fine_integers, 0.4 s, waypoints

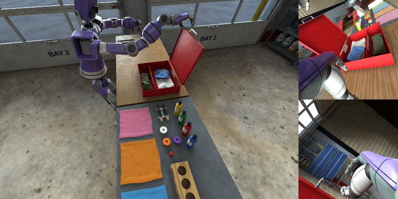R 767 -163 1368, 73 0 -69, 69 0 73, 33, tips 15 24 124, 21 71 125, 4 72 125, -13 71 122. L 481 217 1063, 5 -9 -99, -50 86 -10, 53, tips 15 0 125, 15 -94 125, 6 -43 75, -10 -40 66. Base. Camera 290 -1125 1734, 10 64 -76, 98 -18 -2
76730,-16349,136807,17404,17398,7478,3252,1502,2387,12421,2121,7110,12527,421,7169,12494,-1252,7128,12158,48124,21747,106257,-8103,30045,-1539,5305,1527,-50,12475,1467,-9369,12518,625,-4341,7452,-999,-3999,6614,0,0,0

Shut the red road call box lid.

79004,-15762,135068,17389,17386,7476,2630,1534,2822,12382,2120,6800,12527,422,6923,12523,-1251,6674,12157,48166,21768,106246,-8102,30048,-1544,5312,1508,-11,12506,1464,-9364,12520,627,-4321,7447,-1000,-3998,6623,3,2,0
